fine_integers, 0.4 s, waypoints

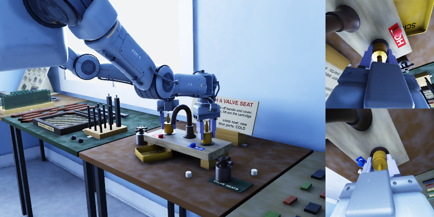R 644 -125 104, 0 0 -100, 91 -41 0, 41. L 644 85 104, 0 0 -100, -71 70 0, 41. Base. Camera -304 -852 496, 68 70 -23, 71 -70 -4
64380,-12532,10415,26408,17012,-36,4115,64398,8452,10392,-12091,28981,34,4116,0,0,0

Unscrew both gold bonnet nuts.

64442,-12476,10441,16417,26771,-30,3016,64488,8647,10330,-23505,20839,33,3015,3,-41,2
